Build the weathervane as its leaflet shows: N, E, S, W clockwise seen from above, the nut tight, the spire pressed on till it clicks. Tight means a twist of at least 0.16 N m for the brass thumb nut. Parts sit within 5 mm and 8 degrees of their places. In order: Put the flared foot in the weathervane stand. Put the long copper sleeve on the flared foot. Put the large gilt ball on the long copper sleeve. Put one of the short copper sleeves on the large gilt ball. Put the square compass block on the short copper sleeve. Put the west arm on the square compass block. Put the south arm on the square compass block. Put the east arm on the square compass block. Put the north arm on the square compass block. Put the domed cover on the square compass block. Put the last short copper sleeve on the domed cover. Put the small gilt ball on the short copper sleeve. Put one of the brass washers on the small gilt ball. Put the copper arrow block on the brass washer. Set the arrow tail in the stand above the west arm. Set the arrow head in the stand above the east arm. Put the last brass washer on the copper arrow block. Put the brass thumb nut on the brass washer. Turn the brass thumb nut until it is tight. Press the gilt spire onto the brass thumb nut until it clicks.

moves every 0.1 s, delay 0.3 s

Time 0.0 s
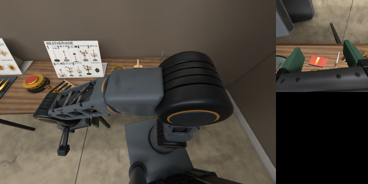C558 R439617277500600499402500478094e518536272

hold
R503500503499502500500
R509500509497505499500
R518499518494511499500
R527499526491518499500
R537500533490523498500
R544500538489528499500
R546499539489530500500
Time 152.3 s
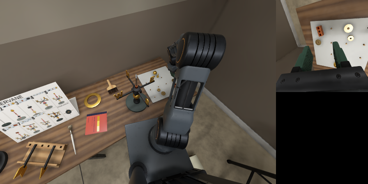C558 R567643382539592495426528439050e538548315

R479526546490462486500
R477527547490462486500
R477527546491463486500
R477526544491463485500
R478525540492466486500
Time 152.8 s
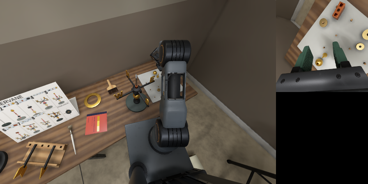C558 R555659408558580514494522403050e530565333

R481521533494472488500
R486514523496480492500
R491509515498488495500
R497504507500494497500
R500501502500498499500
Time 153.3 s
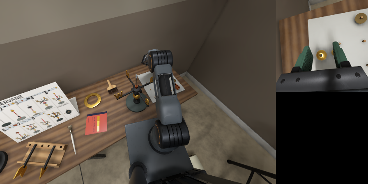C558 R544671427561570537550502414050e523582342

hold
hold
R501503500
R502508501
R502516502
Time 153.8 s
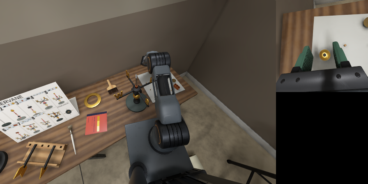C558 R543672428561569540555500416050e522584343

R501522502
R501524501
R501524501
R500520501
R500514500
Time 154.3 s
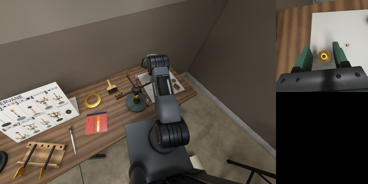C558 R544682429561569540555500416050e523591346

R500509500
R500504500
hold
hold
R500500500500500500460
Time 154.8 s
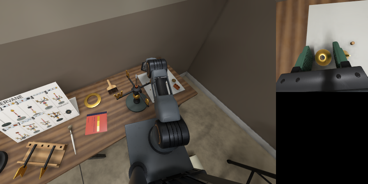C558 R544689429561569540555501416050e522597347

R500501500500500500460
R500500500500500500460
hold
hold
R500500500500500500460
R500500500500500500490
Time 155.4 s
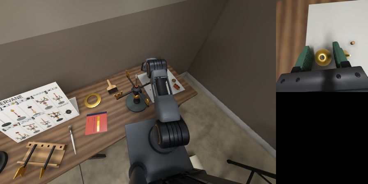C558 R544689429561569540555501416043e522597347

R500500500500500500490
R500500500500500500490
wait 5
R500497500
R500493500
R500483499
R500472498500502501500
R499463492502509503500
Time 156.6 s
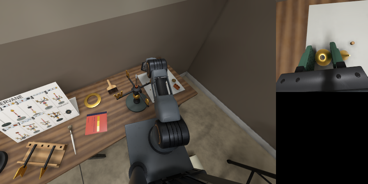C558 R544687429561569540555501416038e523595347

R498460484503516505500
R496461474505525507500
R494465466506533509500
R491468461507538511500
R489470459507541511500
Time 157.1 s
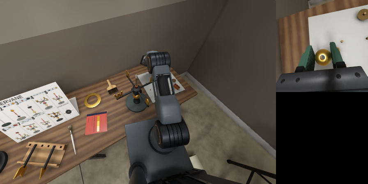C558 R543668422563572529534509406038e522580341

R487471458506543511500
R486471459505543510500
R485470459504543510500
R484470460503543510500
R483469462501543510500
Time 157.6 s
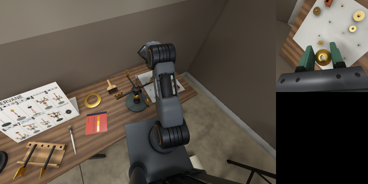C558 R536651400556583492457521412038e522565332

R482469464500543510500
R482468465499544510500
R481468466497544509500
R480467467495543509500
R480467469494542509500
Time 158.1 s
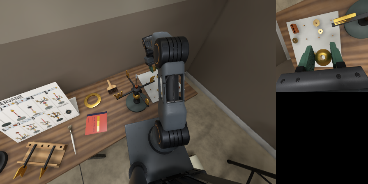C558 R527634380519591462404509473038e527553321

R480466471493543510500
R479465473492543510500
R479465475490542510500
R480465477489541511500
R483468482489536510500
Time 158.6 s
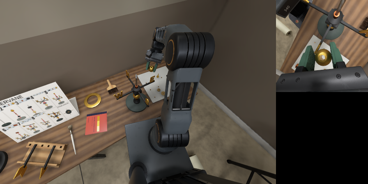C558 R515615363469585457414494551038e532542305

R486473485489530509500
R490481490491522507500
R494488495495513505500
R497494498498506502500
R499498499499502501500
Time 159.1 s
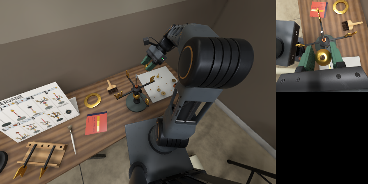C558 R507599354433569473461498592038e534536287

R500500500
hold
R500500500
R496500499
R492501497
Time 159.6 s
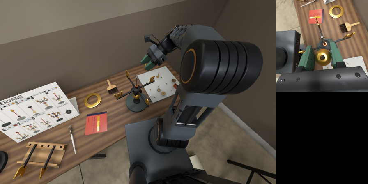C558 R506598354430567475466499594038e534536285

R486502495
R481503493
R477503492
R478504492
R483505493
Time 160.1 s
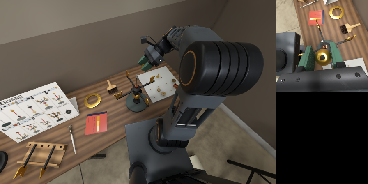C558 R500599351430567475466499594038e533535283

R489505495
R494507498
R497511500
R499515500
R500519500
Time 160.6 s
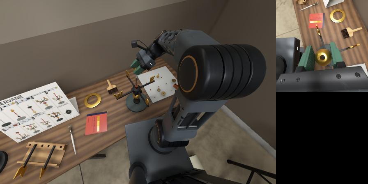C558 R492602348430567475466499594038e532535282

R500527501
R500534501
R500537501
R501538501
R501532501
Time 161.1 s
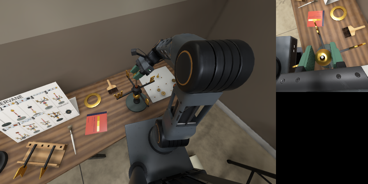C558 R491615348430567475466500594038e531536288

R501523501
R501513501
R501506501
R501502501
hold
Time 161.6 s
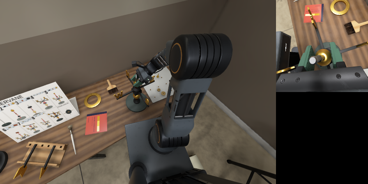C558 R491630348430567475466500594038e531539297

hold
hold
R501499501500500499516
hold
hold
hold
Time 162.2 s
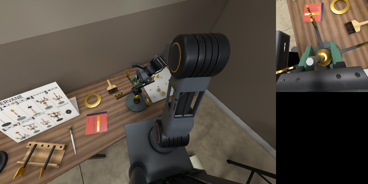C558 R491631348430568475466500594038e531539298

hold
hold
hold
hold
hold
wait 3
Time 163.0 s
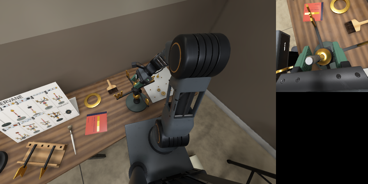C558 R492631348431568476466500594054e531539298

R504498502
R510495503
R517491505
R523490505499499501503
R531494498496498502500
R537500492493497503500
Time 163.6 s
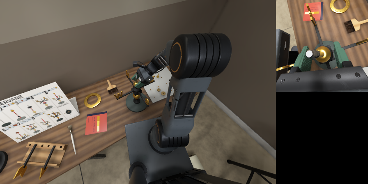C558 R495629349431568475466500594054e532539297

R539511489492497504500
R539522489492498506500
R539532497494502506500
R539538506497505505500
R538542515500508503500
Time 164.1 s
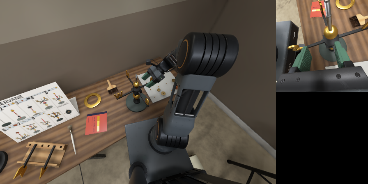C558 R514630347428561467463507593057e540542304

R536544521502511502500
R535545526503514501500
R534545529504515501500
R532545529504515501500
R528544527503515501500
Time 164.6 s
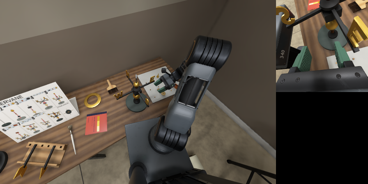C558 R535652353419554477476506597057e557557321

R522541522503513500500
R515535515502509500500
R508526508501505500500
R503517504501503499500
R500508501
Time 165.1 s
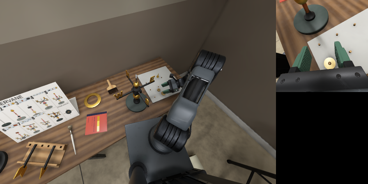C558 R550675367415552501501500600057e570577330

hold
R500500500500500500500
hold
R500501500
R500504500
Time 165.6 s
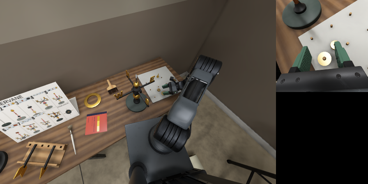C558 R551681368415553504505499600057e571580331

R500507500
R500510500
R500513500
R500513500
R500511500
R500507500
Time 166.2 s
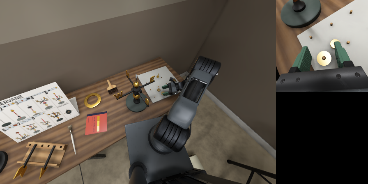C558 R551685368415553504505499600057e572584332

R500504500
hold
hold
R500499500500500500460
R500500500500500500460
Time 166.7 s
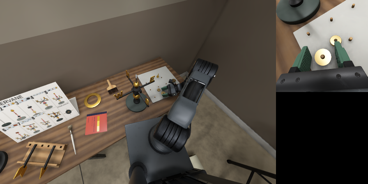C558 R551690368415553504505499600057e573587333

R500500500500500500460
hold
hold
R500500500500500500460
R500500500500500500460
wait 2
